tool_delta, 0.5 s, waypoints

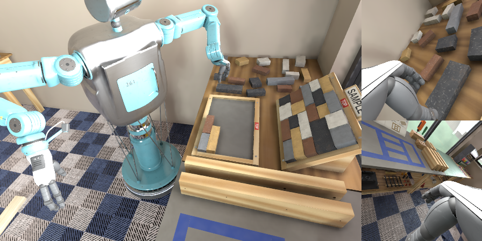R -429 551 336, 0 100 0, 32 0 -95, 96, tips 15 -12 123, 21 106 124, 4 106 125. L 180 640 1049, -7 100 1, -60 -3 -80, 58, tips 15 -10 124, 21 -83 125, 4 -84 125. Base. Camera 715, -7 67 74, 100 10 0

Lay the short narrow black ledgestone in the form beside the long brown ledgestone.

R500500500 L426395513502508459501t500500500i500500500m501500500 B500500500
